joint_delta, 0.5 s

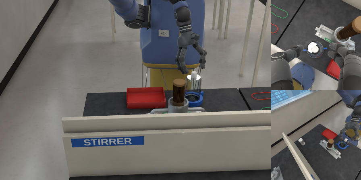R joints 136 19 -106 127 -56 8 -101, 604 112 202, 36 25 -90, 55 -83 -1, 83, tips 0 -52 177, 15 54 178, -15 53 178. Torso joints 456. Base. Camera 2075 7 958, -85 -11 -52, -11 99 -3

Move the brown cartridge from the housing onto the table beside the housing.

R520525477408474563438487t500505500i500494499m500494499 B500500500
